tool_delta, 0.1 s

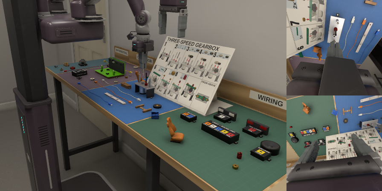R 106 127 980, 0 100 0, -58 0 81, 94. L 2 318 1229, 1 100 0, -81 0 -58, 3. Base. Camera 464, 0 36 93, 100 -1 0

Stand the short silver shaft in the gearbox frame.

R500500500500500500500 L500499522501501500497 B500500500
